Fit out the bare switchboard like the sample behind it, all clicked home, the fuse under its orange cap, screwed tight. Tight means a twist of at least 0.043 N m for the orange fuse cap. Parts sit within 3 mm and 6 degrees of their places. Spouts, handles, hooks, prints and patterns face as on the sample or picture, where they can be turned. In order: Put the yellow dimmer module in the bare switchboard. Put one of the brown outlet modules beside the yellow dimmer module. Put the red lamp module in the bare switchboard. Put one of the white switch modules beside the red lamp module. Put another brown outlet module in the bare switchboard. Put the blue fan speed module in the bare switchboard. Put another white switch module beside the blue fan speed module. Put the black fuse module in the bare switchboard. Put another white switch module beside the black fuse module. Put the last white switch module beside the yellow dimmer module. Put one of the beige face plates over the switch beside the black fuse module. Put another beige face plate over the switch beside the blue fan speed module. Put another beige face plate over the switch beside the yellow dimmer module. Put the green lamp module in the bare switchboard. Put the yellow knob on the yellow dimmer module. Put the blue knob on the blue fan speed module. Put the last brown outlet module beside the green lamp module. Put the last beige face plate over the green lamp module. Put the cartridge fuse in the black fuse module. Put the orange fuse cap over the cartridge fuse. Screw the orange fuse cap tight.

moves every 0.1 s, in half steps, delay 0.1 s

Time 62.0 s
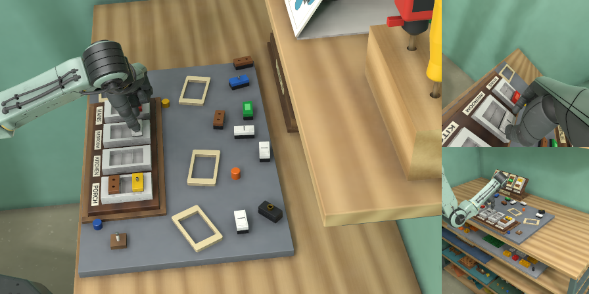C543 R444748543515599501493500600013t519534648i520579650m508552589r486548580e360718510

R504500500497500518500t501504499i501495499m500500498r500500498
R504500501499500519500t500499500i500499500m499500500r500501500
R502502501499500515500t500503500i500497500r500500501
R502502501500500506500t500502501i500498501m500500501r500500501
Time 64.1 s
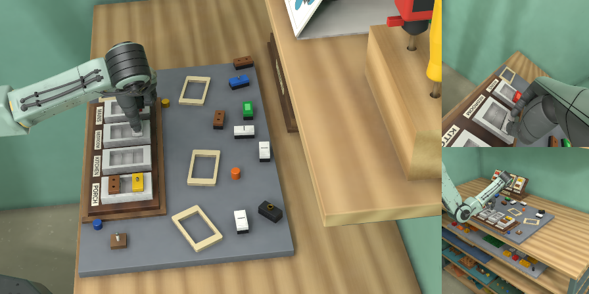C543 R444749543501600501493499600004t519538648i522570649m508553583r486550573e369715510

R559470518500508489500t500483501i498520501m500500503r500499506
R592470528500514483500t500479501i498524501r500499506
R605484533501516481500m500500503
R611498535501516479500m500500503
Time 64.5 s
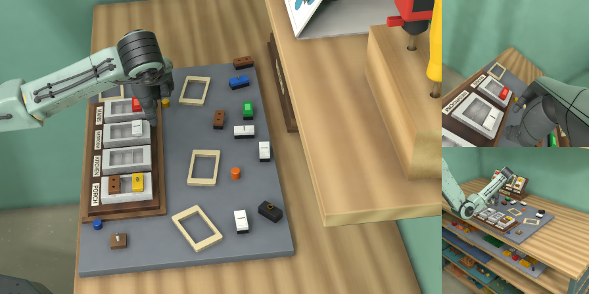C543 R456745546507600500498500600025t520526649i520587651m508553585r487548578e376712511

R611510535500516478500t500497500m500500504
R603518532500514478500
R574530524498510482500
R544538514499506487500
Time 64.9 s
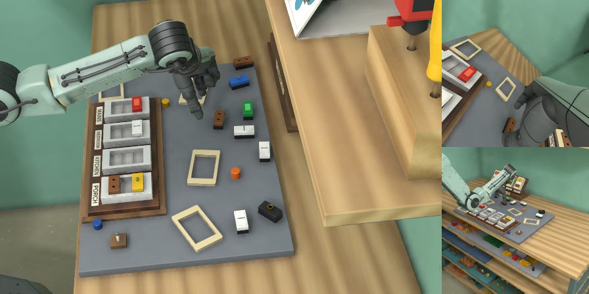C543 R481746553520598498510500600036t520518649i520594650m508553589r487548580e387706515

R519528505
R506508502501502496500
R500500500
hold
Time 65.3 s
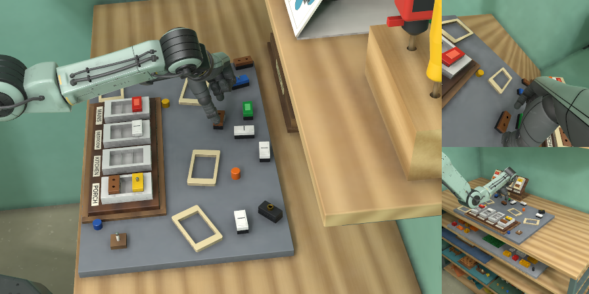C543 R487751555525597497513500599036t520518649i520594650m508553590r487548580e389704516

R500502500
R500508500
R501516498
R501522498
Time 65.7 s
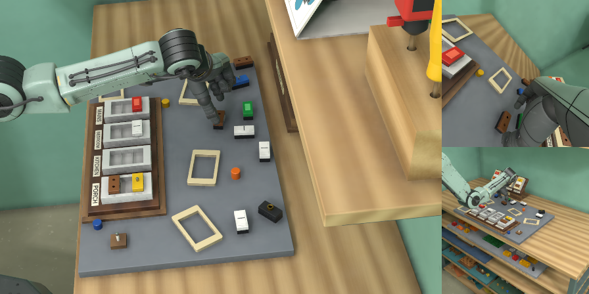C543 R487752555526597497513500599036t520518649i520594650m508553590r487548580e388705516

R500522500
R500520500
R500516500t500503500i500498500
R500510500t500506500i500495500
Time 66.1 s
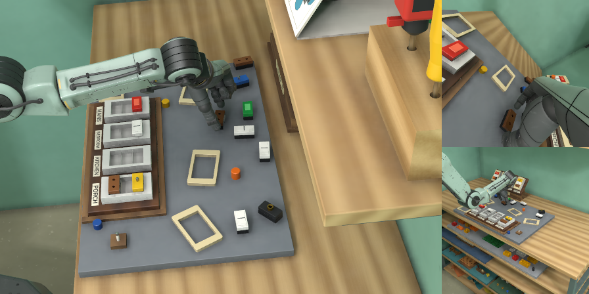C543 R487757555526597497513500599036t520518649i520594650m508553590r487548580e388705516

R498506499t500509500i500491500
R498504499t500511500i500490500
Rt500501500i500498500
Rt500505499i500494499m500500498r500500498
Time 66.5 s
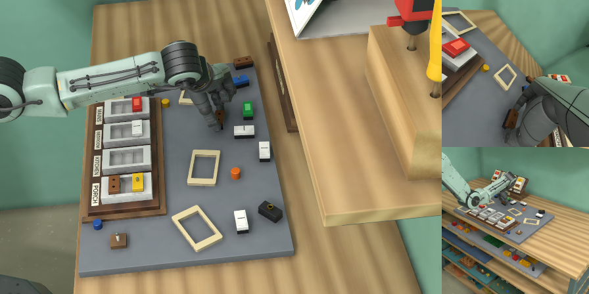C543 R487758555526597497513500599025t520526649i520586650m508553590r487548580e388705516

Rt501509498i501490498m500499496r500500496
Rt501512497i501488497
Rt501513497i502487497m500500496r500500496
R500496500m500500496r500500497
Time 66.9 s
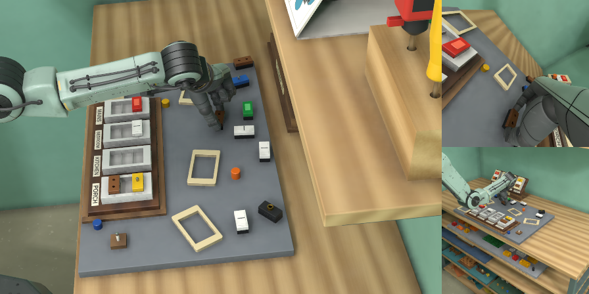C543 R487758555526597497513500599022t520527648i520585650m508552586r487548576e388705516

R498474499m500500496r500500497
R492446493500498500500m500500496r500501497
R471430474500494500500
R446428456500492500500m500500496r500501497
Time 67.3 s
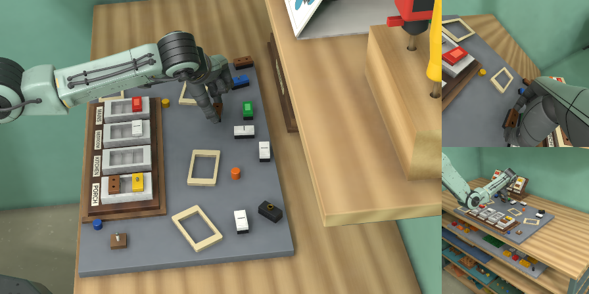C543 R485750553526596497512500599022t520527648i520585650m508552581r487549572e388705515

R424452440499490502500
R410482428499486502500m500500497r500501497
R405498422499484502500
R405502422499486502500m500501498r500501498
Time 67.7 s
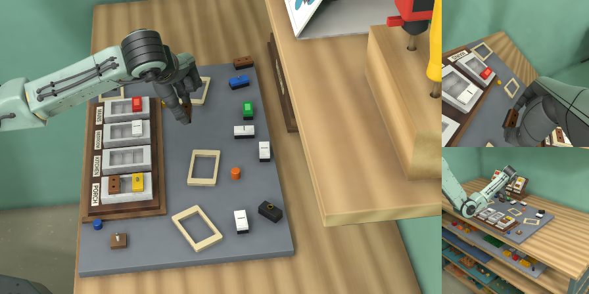C543 R468742540527596499503500600022t520527648i520585650m508552578r486550569e377711510

R408506425499486502500
R414510432499486504500
R436518448499490504500
R461526468499494502500
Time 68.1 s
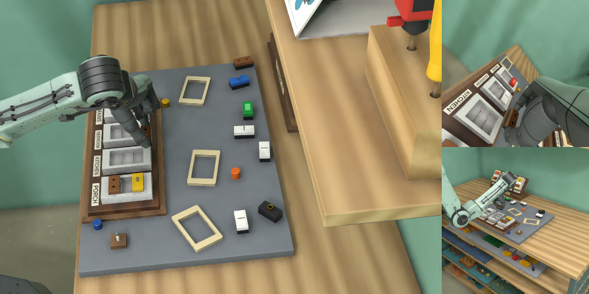C543 R449743524527596502493500600023t520527648i520585650m508553576r486551568e362717505

R481520487
hold
hold
R500500500499500502500
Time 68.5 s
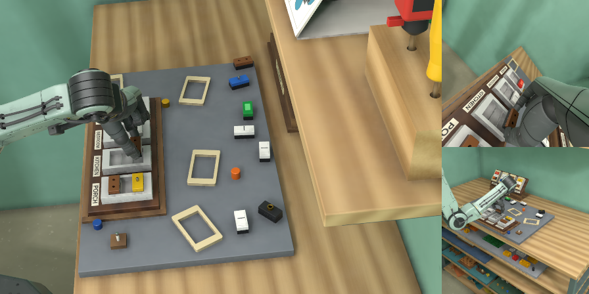C543 R445746522526596502491500600023t520527648i520585650m508553576r486551568e358718505

hold
R501502498501502498500
R499506497502502494500
R498510499
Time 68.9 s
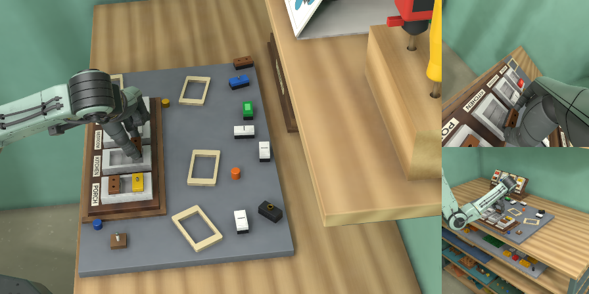C543 R445747521527596502492500600023t520527648i520585650m508553576r486551568e358718505

R500514500
R500518500
R500516500
R500512500
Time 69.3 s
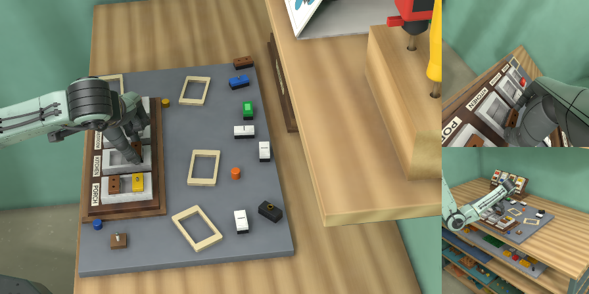C543 R445750521528596503492499600023t520527648i520585650m508553576r486551568e356719505

R500508500
hold
hold
hold
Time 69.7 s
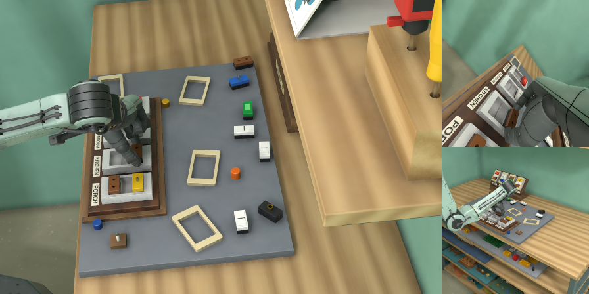C543 R445751521528596503492499600022t520527648i520585650m508553576r486551568e355719505

Rt500506499i500494499
Rt500501500i500499500
Rt500499500i500501500
hold
Rt500499500i500501500
Rt500499500
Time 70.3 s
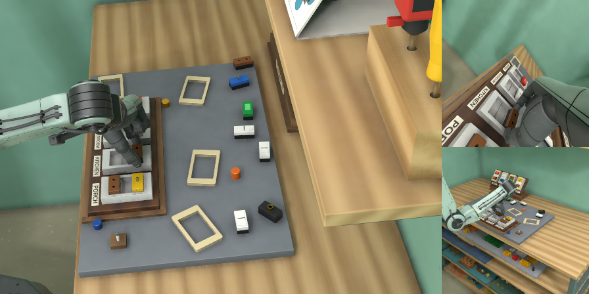C543 R445751521528596503492499600025t520526648i520587650m508553576r486551568e355719505

Rt500498500i500502500
hold
Rm500500501r500500501
Rt500498500i500501500m500499507r500498506
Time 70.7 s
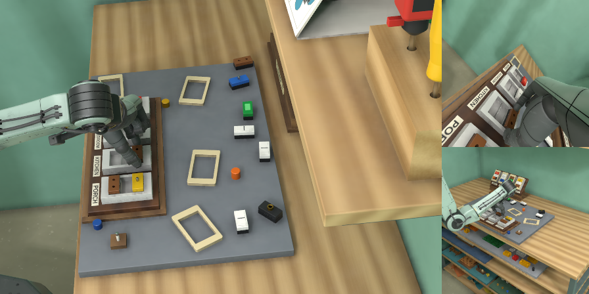C543 R445751521528596503492499600027t519524648i520588650m508553576r486551568e355719505

R500496500i500501500r500499506
R500488500m500500507r500499507
R500482500499500502500t500503500i500497500m500500508r500499507
R503482503499500508500t500507500i500493500
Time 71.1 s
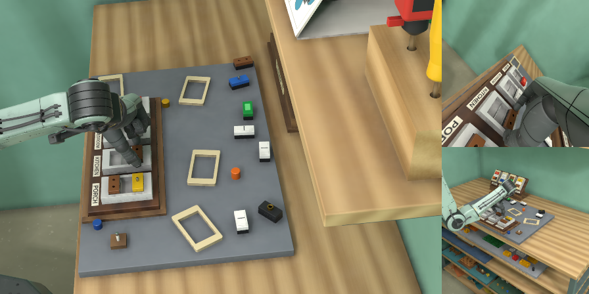C543 R445750521528596503492499600029t519523648i520589650m508552583r487549574e356719505

R505488504499500515500t500510500i501490500
R506496502498500516500t500510500i501489500
R504500500499500515500t500509500i501489500
R504500500499500515500t500508500i500495500
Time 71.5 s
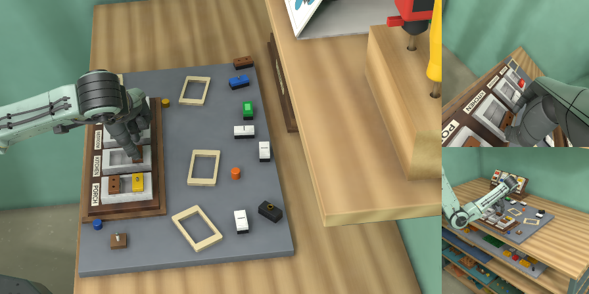C543 R445748522520598502492500600015t519532648i521580650m508552589r487548579e361717504

R502500501499500515500t500502500i500495500
R502500501498500516500t500502500i500498500
R504500501498500512500t500499500
R502500501t501504499i501495498m500500499r500500499
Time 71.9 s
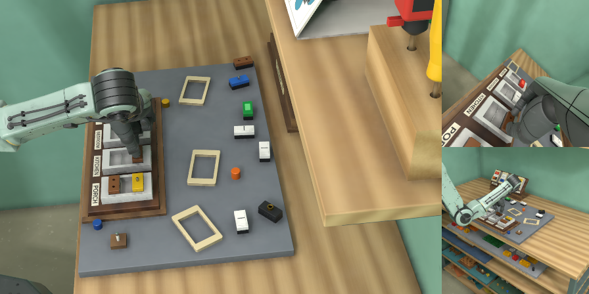C543 R446748522508600501492500600006t520538648i521573650m508552589r487548579e367715504

R500502500t500501500i500499500m500501500r500500501
Rt500501500i500498500r500501500
R500502500t500504499i501496499m500500498r500501498
R500506500t500499500i500501500m500500501r500500501
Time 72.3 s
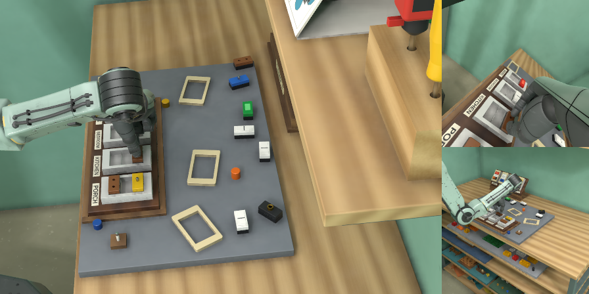C543 R446748522506600500492500600004t520539648i521571650m508553589r487548580e368715504

R500510500t500499500i500501500r500500501
R500514500t500503500i500498500m499500500r500499500
R500522500t501508498i501493498m500500496r500500496
R501530498t500510498i501492498
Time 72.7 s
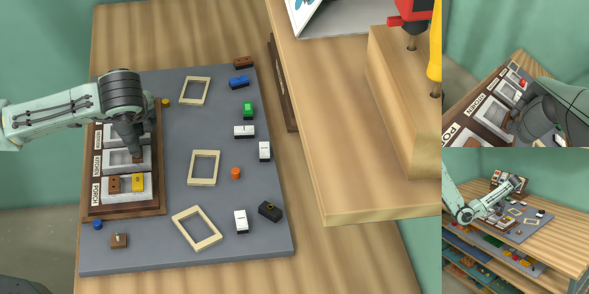C543 R446749522506600501492500600000t520541648i522568649m508553589r487549580e368715504

R501536498m500500496r500500496
R501536498t500503499i500498499m500500496r500500497
R502538501i500499500m500500496r500500497
Rt500501500i500501500m500500496r500501497
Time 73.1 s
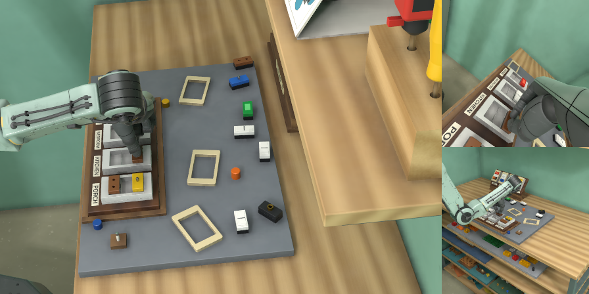C543 R446749522507600501492500600000t520545647i522565648m508553584r487548575e368715504

R501538498i500500501m500500496r500501497
R501538498t500505499i500498499r500501497
Rt501506499i501496499m500500497r500501497
R504522501501502503500t500503499i500499499m500500499r500500499
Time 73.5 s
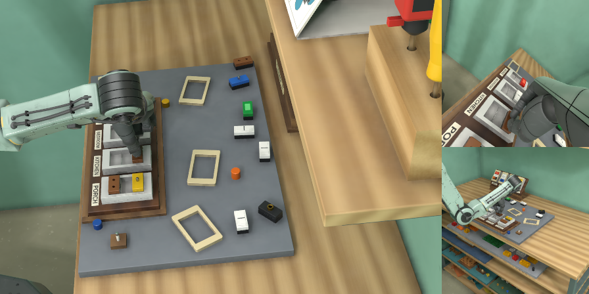C543 R446749522507600501492500600000t520545647i522565648m508553579r487549571e368715504

R507492509501506503500t500491502i499510502m500500502r500499504
R526472533501518498500t499478502i497525503m500499509r500499507
R552466566500536494500t499473502i497528502m500501507r500500508
R563476588499548491500m500500505r500500507
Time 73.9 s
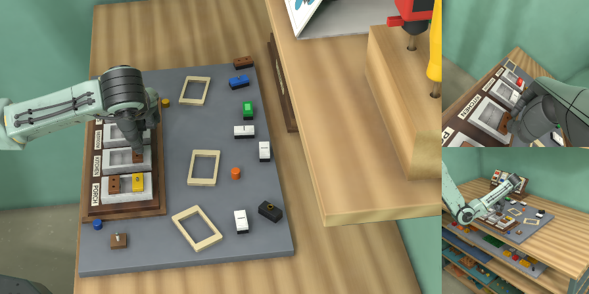C543 R449747525506600500499500600007t520538648i521574649m508553581r487549573e369715505

R571490597500552489500m500500503
R574498598498552489500i500503500m500499504
R574500598497552490500
R574498598497554490500
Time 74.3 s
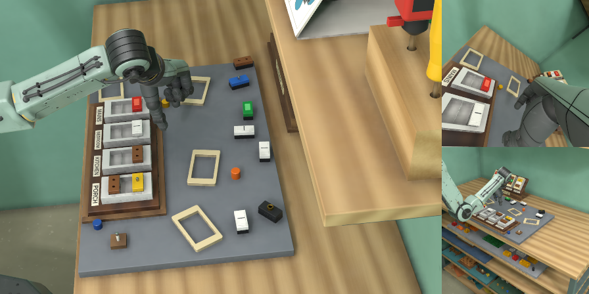C543 R464744545511599495536501593035t519518649i519593650m508552588r487549580e371714512

R574498598498554489500
R574498598495552490500
R574500598495552490500
R570502592495548492500
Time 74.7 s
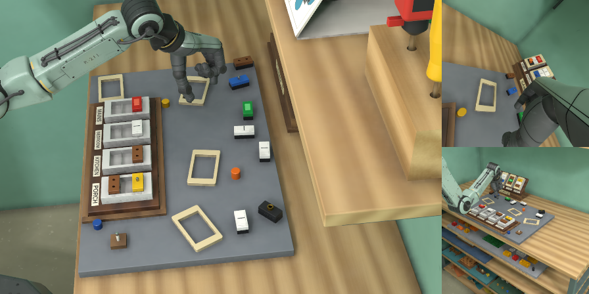C543 R481744565512598486570502572036t519518649i520594650m508552590r487549580e378710523

R558508579495540492500
R551510568495536492500
R541522556496530494500
R531536542497522497500
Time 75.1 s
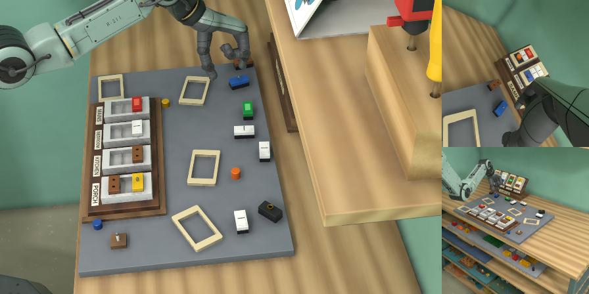C543 R495746583510597478589501545036t519518649i520594650m508552590r487549580e388700538

R518532522499512497500
R506514507
hold
R498500499
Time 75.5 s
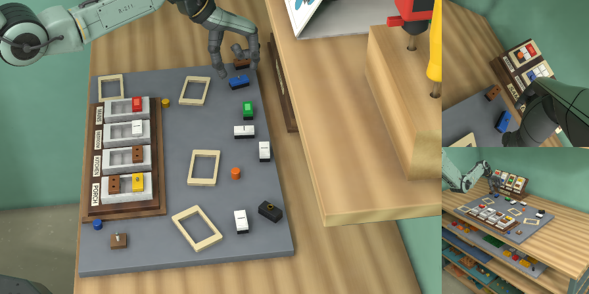C543 R499751589509597475593501536036t519518649i520594650m508552590r487549580e393694544

hold
R502506501
R502514501500502500500
R501520498
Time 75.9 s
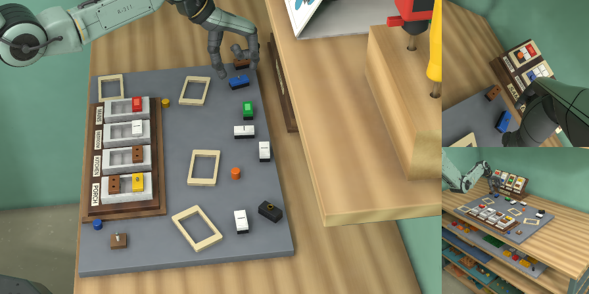C543 R499752589509597476593500536036t519518649i520594650m508552590r487549580e393694544

R500522500
R500520500
R500516500t501502500
R500512500t501505500i500496500
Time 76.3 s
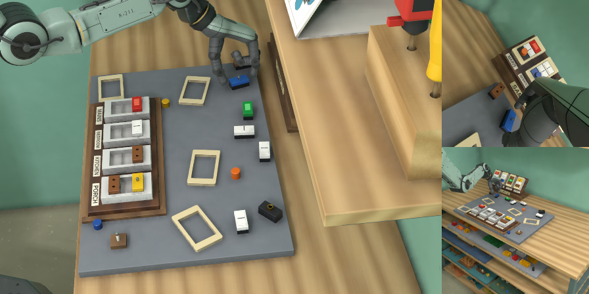C543 R499756589509597475594500535036t519518649i520594650m508552590r487549580e393694544

R500508500t500508500i500493500
Rt500511500i500490500
Rt500502500i500496500
Rt500503500i500496500m500500499r500500499
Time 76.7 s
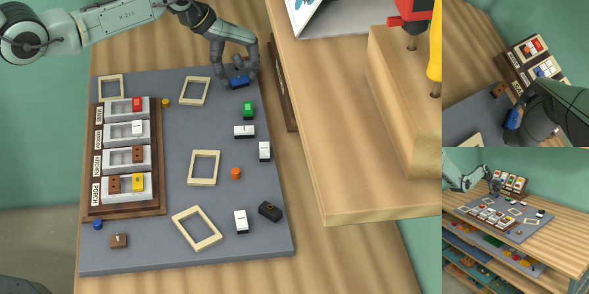C543 R499758589509597476594500535026t519525649i520588650m508552590r487549580e393693544

Rt500507499i501492499m500500496r500500496
Rt501512498i502489498
Rm500500496r500500496
Rt501514497i501487497m500500496r500500497
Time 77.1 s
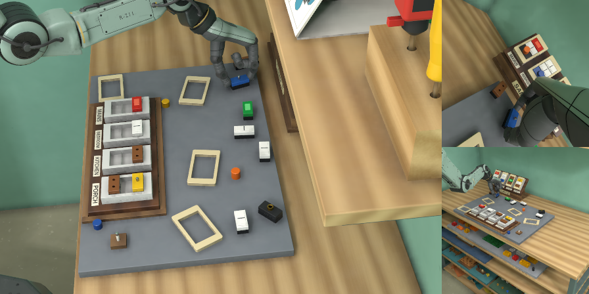C543 R499758589509597476594500535022t519527649i520585650m508552586r487549577e393694544

R498484499500498500500m500500496r500500497
R495462496500496500500m500500496r500500497
R487446489500492500500m500500496r500501497
R474440479500486500500
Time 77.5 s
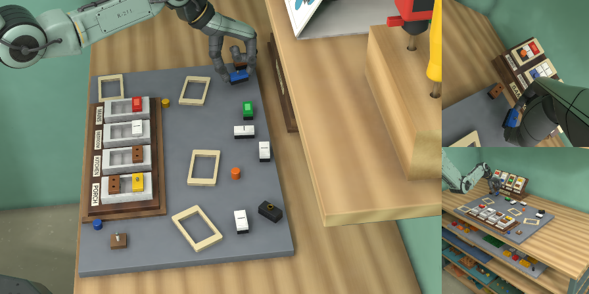C543 R498753588510597476593500537022t520528648i520585650m508552581r487549573e392695544

R461442473500480500500t501513498m500500496r500501497
R448460461500472500500
R435482452499464502500m500501498r500501497
R425494444499458502500
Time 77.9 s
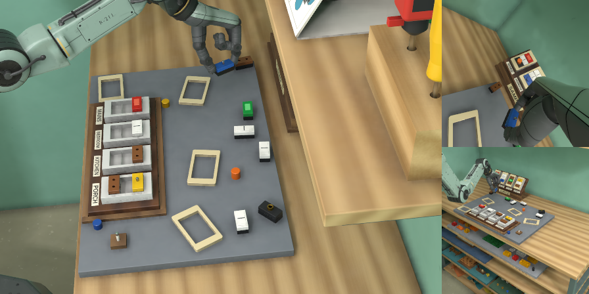C543 R489742581515596478584499554022t520528649i520585650m508552577r487550570e384703536

R416498439499454502500t501513497m500502499r500501498
R409500434499452502500
R407502433499450502500
R410502432499450502500
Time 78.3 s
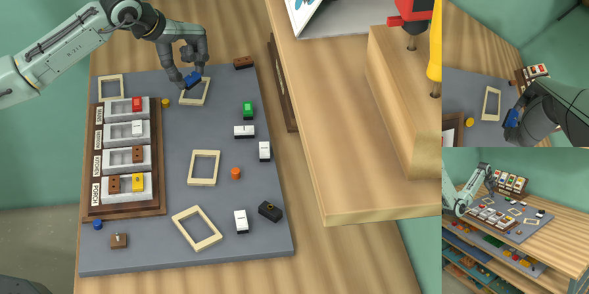C543 R470742568522596484561499580023t520528649i520585650m508554576r487551567e369714523

R410502432499450504500
R410502432499450504500
R410502432499450504500
R413504435499452504500
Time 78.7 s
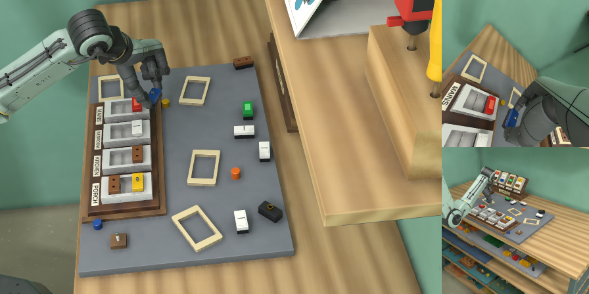C543 R450742554527596493526500596023t520528649i520585650m508554576r487551567e355719514

R416508439499454504500
R432514449499462504500
R457524467499474502500
R477524481499486504500
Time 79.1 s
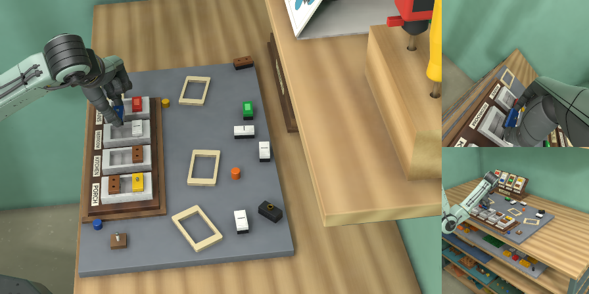C543 R433743542527596501495500600023t520528649i520585650m508554576r487551567e346720510

R492514493
hold
hold
hold
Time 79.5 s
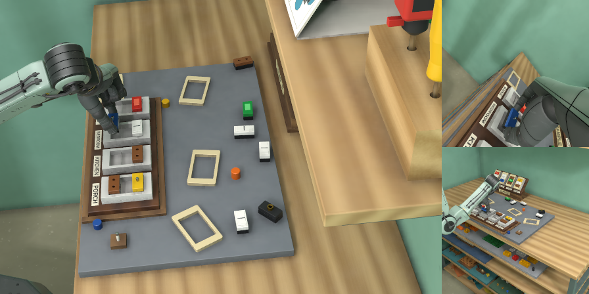C543 R432746541526597502491500600023t520528649i520585650m508554576r487551567e344721509

R499502497501500496500
R499506497500500494500
R501512498
R500516500
